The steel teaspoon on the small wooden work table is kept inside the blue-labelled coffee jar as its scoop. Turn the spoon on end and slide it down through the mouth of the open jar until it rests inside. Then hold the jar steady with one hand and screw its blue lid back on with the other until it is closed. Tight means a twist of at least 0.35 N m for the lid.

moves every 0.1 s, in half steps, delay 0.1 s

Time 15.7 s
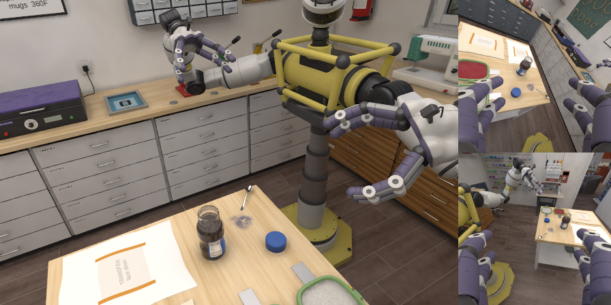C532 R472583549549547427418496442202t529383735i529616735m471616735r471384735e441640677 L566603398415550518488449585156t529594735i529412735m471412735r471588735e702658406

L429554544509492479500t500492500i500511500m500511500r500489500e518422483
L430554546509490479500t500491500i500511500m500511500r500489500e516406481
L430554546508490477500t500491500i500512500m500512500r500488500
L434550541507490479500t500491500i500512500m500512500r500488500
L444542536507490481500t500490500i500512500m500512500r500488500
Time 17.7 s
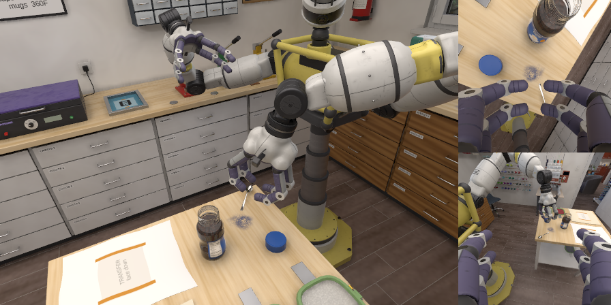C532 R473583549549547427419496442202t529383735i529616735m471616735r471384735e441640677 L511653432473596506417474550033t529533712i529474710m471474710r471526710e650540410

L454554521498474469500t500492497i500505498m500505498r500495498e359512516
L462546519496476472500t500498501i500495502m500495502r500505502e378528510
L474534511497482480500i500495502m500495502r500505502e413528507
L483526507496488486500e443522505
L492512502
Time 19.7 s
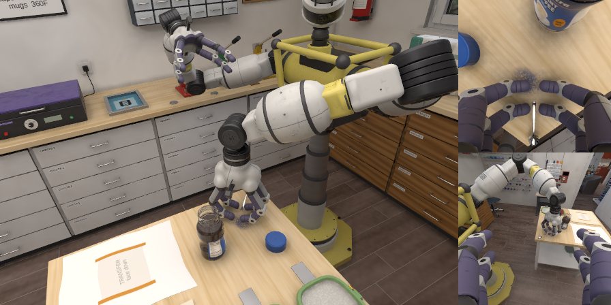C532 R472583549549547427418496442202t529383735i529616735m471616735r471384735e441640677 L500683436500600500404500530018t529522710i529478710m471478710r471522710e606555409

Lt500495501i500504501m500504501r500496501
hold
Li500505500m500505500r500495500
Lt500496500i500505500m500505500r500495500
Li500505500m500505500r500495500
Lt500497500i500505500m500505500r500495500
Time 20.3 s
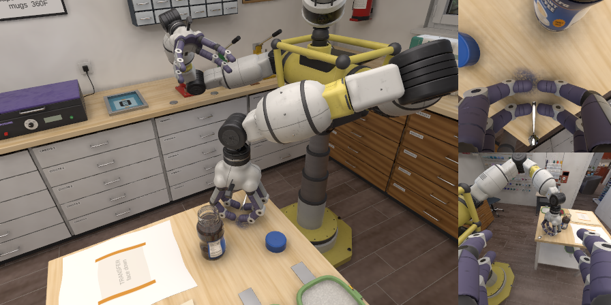C532 R472583549549547427418496442202t529383735i529616735m471616735r471384735e441640678 L500683436500600500404500530007t529516711i529483710m471483710r471517710e606555409

Lt500496500i500505500m500505500r500495500
Li500505500m500500501r500499500
Lt500496500
Lt500500499i500501499m500503498r500497498
Lt500499498i500504497m500505497r500495497
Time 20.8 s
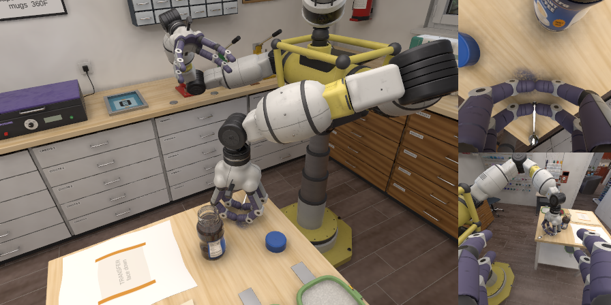C532 R472583549549547427418496442202t529383735i529616735m471616735r471384735e441640678 L500682436500600501404500530000t529512711i529489711m471486711r471514711e607555409

Lt500497497i500506496m500508496r500492496
L500500500
L500488500
L500472500498500501500
L498444499493502504500
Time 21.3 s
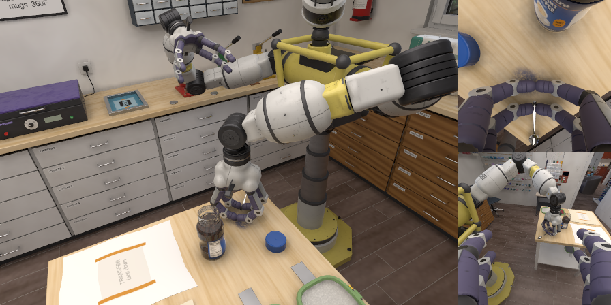C532 R472583549549547427418496442202t529383735i529616735m471616735r471384735e441640678 L500682436500600501404500530000t529512710i529490709m471487711r471514711e607554409

L496418499488504508500e528458513
L494400500485506512500e538468504
L491390498483506513500t500499499i500502499m500505497r500495497e542474501
L490390494481508514500t500501500i500501500m500503498r500497498e538466510
L488390493479508514500i500500499e533474508
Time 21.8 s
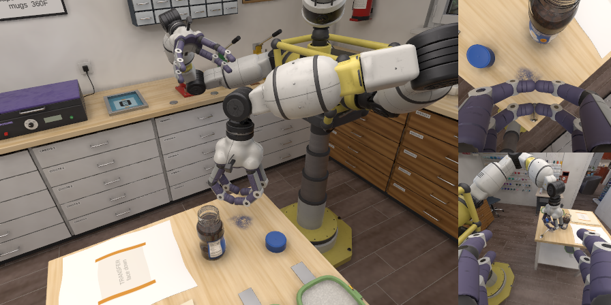C532 R472583549549547427418496442202t529383735i529616735m471616735r471384735e441640678 L498661436491599490406495533000t529512710i529490709m471487711r471514711e615546411

L485388490475508515500i500500499e532480504
L485392481474506518500e528472511
L481396476472508518500t500498499i500503499m500504497r500495497e531460521
L479392475470510519500t500496498i500505498m500507496r500493496e530464519
L479398468468510519500i500506498m500508496r500492496e523490502
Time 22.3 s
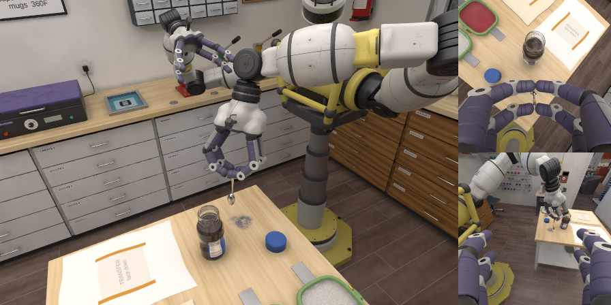C532 R472583549549547427418496442202t529383735i529616735m471616735r471384735e441640678 L494632431475592471410489542000t529513710i529490709m471487711r471514711e624539414

L474404457464508520500t500499500i500501500m500503499r500496498e523492500
L471412448461508523500e522486506
L466416443455510525500t500501500i500500499e524480510
L466430437453510525500t500500499i500500499r500497498e520488505
L465448427451508526500e514498498
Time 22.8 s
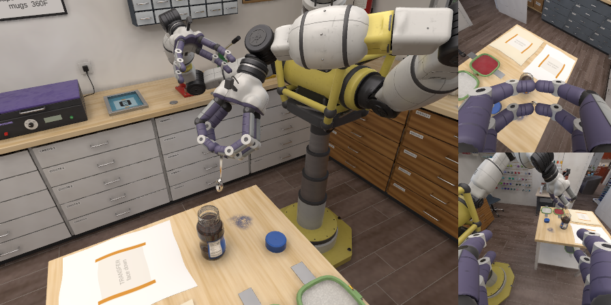C532 R472583549549547427418496442202t529383735i529616735m471616735r471384735e441640677 L486607419456573447416488553000t529513710i529490710m471486711r471514711e631535415

L464464423449508526500t500498499i500503499m500505497r500495497e506510492
L465480425449508524500t500496499i500505498m500507496r500493496e496518486
L468496430452506523500i500506498m500508496r500492496e485526483
L472506435458504522500t500499500i500501500m500503498r500497498e478530481
L479510452469502517500e479528485
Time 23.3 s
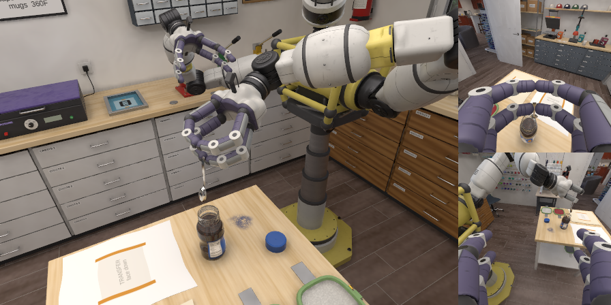C532 R472583549549547427418496442202t529383735i529616735m471616735r471384735e441640678 L476596399440535428422496563000t529512710i529490709m471486711r471514711e631537413

L487508468478502510500t500501500i500500499e482522488
L493506483i500500499
L498504494494500502500r500497499
L499502498498500501500t500498499i500503499m500505498r500495498
Lt500496498i500505498m500507496r500493496
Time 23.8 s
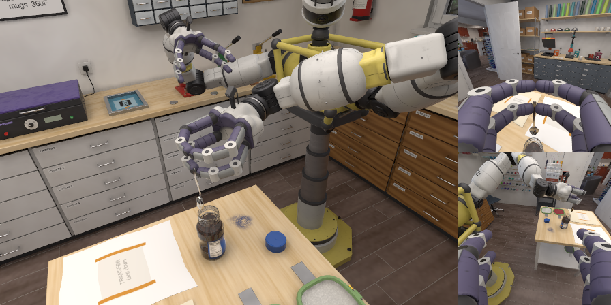C532 R472583549549547427418496442202t529383735i529616735m471616735r471384735e441640678 L473596391437518425423500564000t529513710i529489709m471486711r471514711e628541411

Li500505498r500493496
Lt500499500i500501500m500504498r500497498
hold
L506500509
L521500523
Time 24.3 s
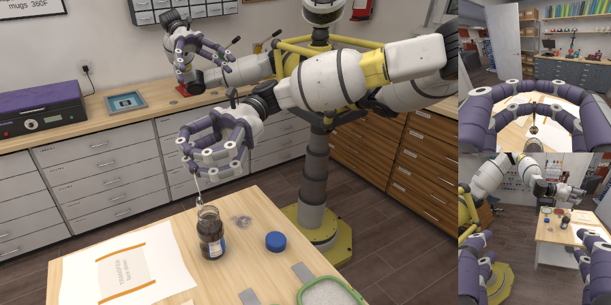C532 R472583549549547427418496442202t529383735i529616735m471616735r471384735e441640678 L473596391437517425423500564000t529512710i529490710m471486711r471514711e628542411

L527510532
L518532522501500498500
L504556507505498496500
L496570495507498494500
L496572495507500494500
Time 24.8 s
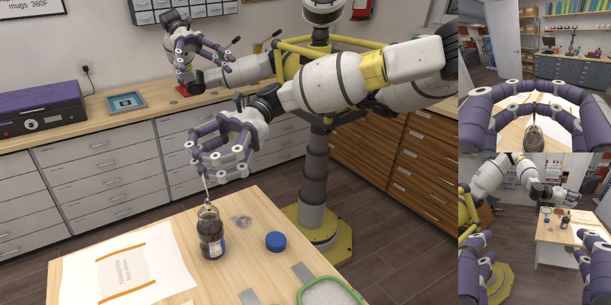C532 R472583549549547427418496442202t529383735i529616735m471616735r471384735e441640678 L477604396437520425423500564000t529512710i529490710m471486711r471514711e628542410

L497578497508500492500e482528486
L497582497510500491500
L496580495511500493500
L497566497509500494500
L500550500
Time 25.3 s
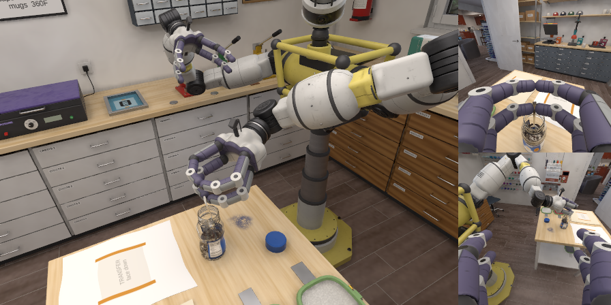C532 R472583549549547427418496442202t529383735i529616735m471616735r471384735e441640677 L476624395439529426423500564000t529512710i529490710m471486711r471514711e622548408

L500530500
L501514502
L500502500
L500500500
hold
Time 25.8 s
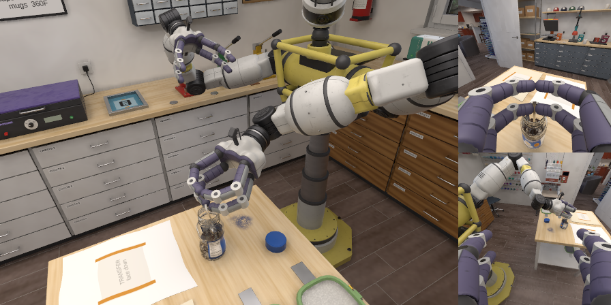C532 R472583549549547427418496442202t529383735i529616735m471616735r471384735e441640677 L476630395439531427423500564000t529512710i529490710m471486711r471514711e620550407

Lt500500499i500501499
hold
Lt500499499
Lt500499500i500501500m500503499r500497499
Lt500507506i500489510m500494505r500505505
Lt500538525i500459526m500459525r500541525
Lt500572527i500426528m500425528r500575528
Lt500576516i500411512m500421515r500580515
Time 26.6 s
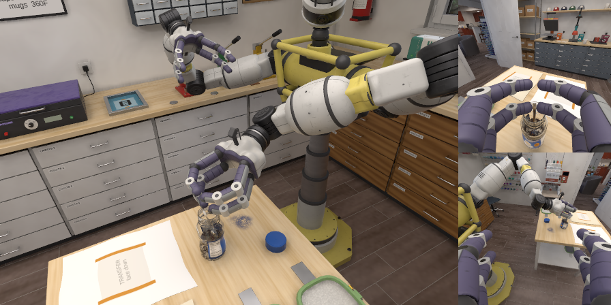C532 R472583549549547427418496442202t529383735i529616735m471616735r471384735e441640677 L476630395439531427423500564026t529526722i529475723m471474722r471525722e620550407

Lt500559499i500437498m500438498r500562498
Lt500532496i500468494
Lt500515497
Lt500505499
Lt500502500
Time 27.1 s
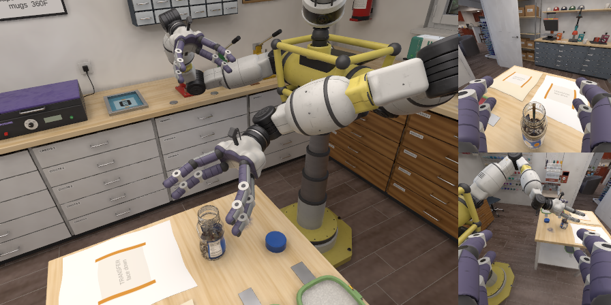C532 R472583549549547427418496442202t529383735i529616735m471616735r471384735e441640677 L476630395439531427423500564201t529615735i529385735m471385735r471615735e620550407

Lt500502499
Lt500500499
Lt500499500
hold
hold
hold
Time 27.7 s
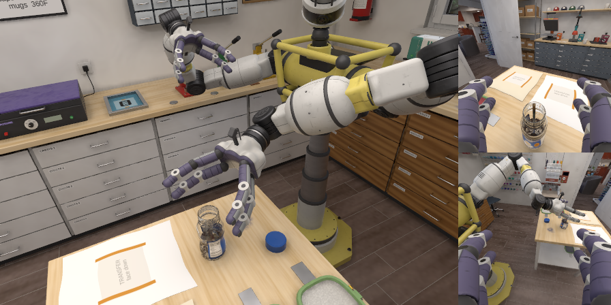C532 R472583549549547427418496442202t529383735i529616735m471616735r471384735e441640677 L476630395439531427423500564201t529617735i529384735m471384735r471616734e620550407

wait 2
R498514476t500506500i500494500m500494500r500506500 L513496503509498502500t500494500i500505500m500506500r500494500
R496528449499500498500t500512500i500488500m500488500r500512500 L526490503517496502500t500488500i500511500m500512500r500488500
R495542422498500499500t500511500i500489500m500489500r500511500 L538484502525494501500t500489500i500511500m500512500r500488500
R494548410498502499500t500508500i500489500m500489500r500511500 L542484503532492502500t500492500i500510500m500511500r500489500
R493554405498502499500t500506500i500489500m500489500r500511500 L550484507536488503500t500494500i500510500m500511500r500489500e568506483
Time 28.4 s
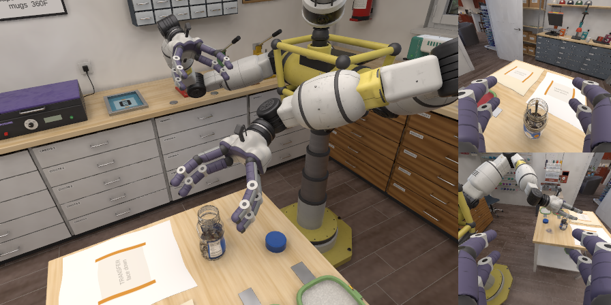C532 R471589538550546426419496442182t529396735i529604735m471604735r471396735e441643672 L482628396441539429421491561182t529604735i529396735m471397735r471603735e626550406

R492554403497502497500t500505500i500489500m500489500r500511500 L554486508538486502500t500495500i500510500m500511500r500489500
R491554401495504497500t500506500i500490500m500490500r500511500 L554490506538484502500t500494500i500510500m500511500r500489500
R491554405t500507500i500489500m500489500r500511500 L551494505535484501500t500493500i500510500m500511500r500488500
R493554405496504499500t500508500i500489500m500489500r500511500 L551496505537484500500t500492500i500510500m500511500r500488500
R492554403496504499500t500508500i500489500m500489500r500511500 L551500505537482500500t500492500i500510500m500511500r500488500
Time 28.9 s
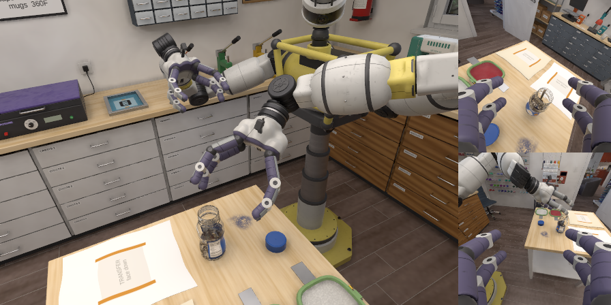C532 R470602513551543426418497442154t529407735i529586735m471586735r471414735e444650657 L496626398449560438415472544155t529593735i529412735m471415735r471585735e642551403

R491554401495506497500t500509500i500491500m500491500r500504500 L549504503537480498500t500491500i500511500m500511500r500488500
R492554403t500509500i500496500m500496500r500504500 L547508504534478497500t500491500i500511500m500512500r500488500e529514492
R493554405495506497500t500509500i500497500m500497500r500504500 L544512502534478497500t500491500i500511500m500512500r500488500e525516491
R494554404t500499500i500497500m500497500r500503500 L544518502534478495500t500491500i500511500m500512500r500488500e519516493
R495556406496506499500t500507500i500482499m500482499r500516499 L540520502532476495500t500490500i500511500m500512500r500488500e515514494
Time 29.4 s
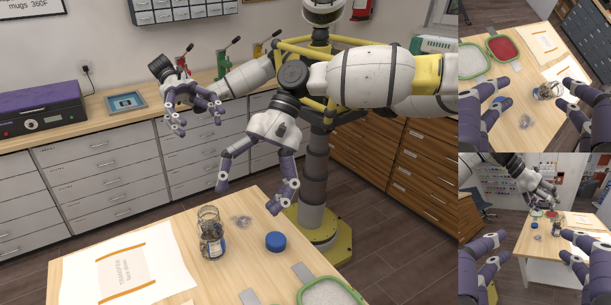C532 R468616488551540424418497443130t529421735i529576735m471576735r471423735e448655642 L509629400459577452409462517124t529579735i529429735m471433735r471566735e653555400

R493554407496506499500t500504500i500500499m500500499r500501500 L538522502531476493500t500490500i500512500m500512500r500488500
R494556404495506497500t500508500i500496500m500496500r500506500 L535528501531474493500t500490500i500512500m500512500r500488500
R494554402495506497500t500501499i500509500m500509500r500493500 L533532499531474492500t500489500i500512500m500505500r500495500
R496558404495506497500 L533536499528472490500t500488500i500505500m500505500r500496500
R495556406495506497500t500498500 L529538500528474490500t500488500i500506500
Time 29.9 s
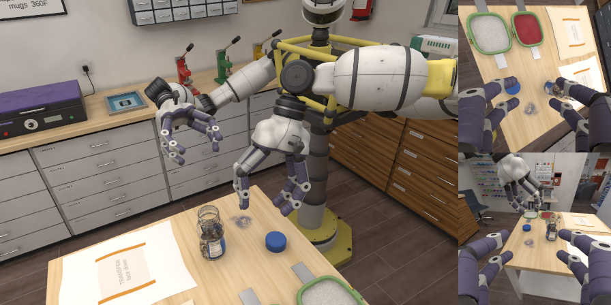C532 R467630463552536422417498444120t529426734i529572735m471572735r471428735e455660626 L519636401473591467407467486089t529562735i529447735m471448735r471551735e656559399

R495556406495508497500 L525542499526474491500t500499499i500503499
R496558404493508498500 L520546499526472489500t500494499i500514498m500512498r500488498e483516492
R499560407493508498500 L516548500525472487500i500502500m500501500r500499500e475516492
R500560409495508497500 L513548501523474487500t500492499i500508498m500509498r500492498
R503560406495508495500 L510548497520476488500t500498501i500495501m500495501r500505501
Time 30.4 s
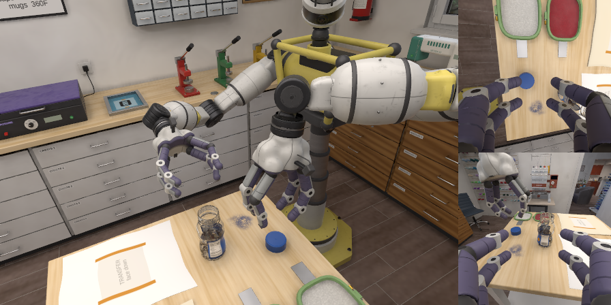C532 R466644439552530420416499445125t529424735i529575734m471575734r471425735e464662609 L525648402488598485412483456069t529550734i529455734m471455734r471544734e652562397

R506560409493508496500 L507546496518478489500t500500501
R507558419493508496500 L503540497514480492500
R509552433493508496500 L502534499512484492500i500498500m500498500
R507538450495508495500 L502524499509490494500
R507528465497508497500 L502518499505492496500r500501500
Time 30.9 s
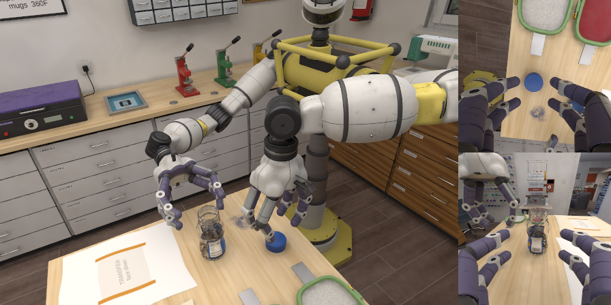C532 R469658418552522417415500447125t529424735i529575734m471575734r471425734e476661592 L527658402499600498420498440072t529549735i529452735m471452735r471548735e646564396

R501514481
R500504494 L500502500500498500500
hold
hold
hold
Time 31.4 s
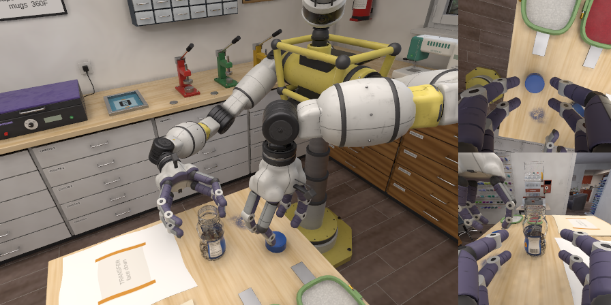C532 R469661415550521416414500449125t529424735i529575734m471575734r471425734e479662590 L527660402500600500422500437072t529549735i529451735m471451735r471549735e644564396

hold
R500500500
hold
Rt500501500i500498500m500498500r500501500 Lt500498500i500501500m500501500r500498500
R508504485t500512500i500488500m500488500r500512500 L502514499t500494500i500505500m500505500r500495500e500514494
R521510463m500488500 L502536499r500495500
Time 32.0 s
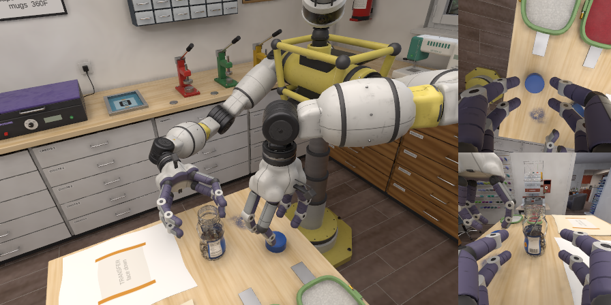C532 R469661415549521416414500449123t529425735i529574734m471574734r471426734e479662590 L527660402500600500422500437070t529548735i529452735m471452735r471548735e644564396

R534514443t500500499i500498500m500498500r500501500 L502556499t500499500i500501500m500501500r500499500
R538516434t500507499i500488499m500488499r500512499 L502564499t500494498i500508498m500508498r500492498
R532514443t500501500i500499500m500499500r500501500 L500552500t500499500i500502500m500502500r500498500
R525510456t500510500i500486499m500486499r500514499 L500540500
R513506473t500500501i500503501m500503501r500498501 L500524500
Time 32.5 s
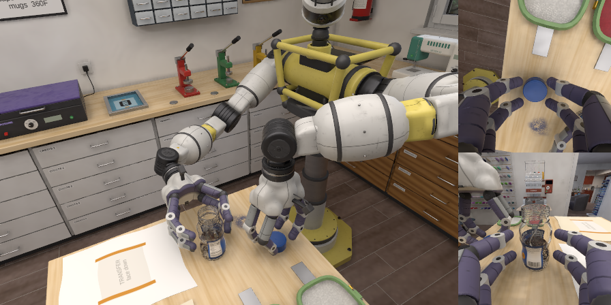C532 R477664401551520416414500448098t529437734i529561734m471561734r471439734e488654578 L527673402501600500422500438057t529542734i529459734m471459734r471541734e643568395

R505502488r500497500 L500508500
Rt500497500 L500500500r500501500
Ri500502500m500502500
Rr500499500
hold
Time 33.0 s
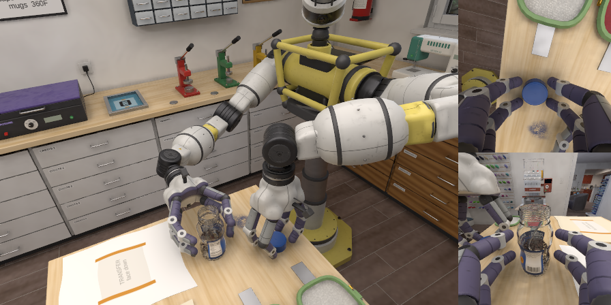C532 R478665399550521416414500449100t529437735i529563735m471563735r471437734e490652575 L527676402500600500422500437059t529543735i529458734m471458734r471543735e643569394

hold
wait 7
Rt500501500i500499500m500499500r500501500 Lt500498500i500501500m500501500r500499500
Rt500505500i500495500m500495500r500505500 Lt500494500i500505500m500505500r500495500
hold
Rt500505500i500495500m500495500r500505500 Lt500494500i500505500m500505500r500495500
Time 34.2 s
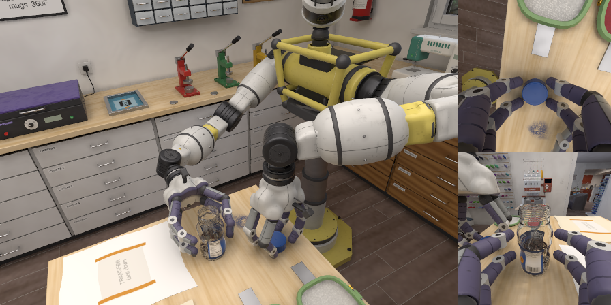C532 R478665399550521416414500449094t529440735i529560735m471560735r471440734e490652575 L527676402500600500422500437052t529539735i529461734m471461734r471540735e643569394

Rt500505500i500495500m500495500r500505500 Lt500494500i500505500m500505500r500495500
Rt500505500i500495500m500495500r500505500 Lt500494500i500505500m500505500r500495500
Rt500505500i500495500m500495500r500505500 Lt500494500i500505500m500505500r500495500
Rt500505500i500495500m500495500r500505500 Lt500499500i500505500m500505500r500495500
Rt500505500i500494500m500494500r500505500 Li500499500m500499500r500495500
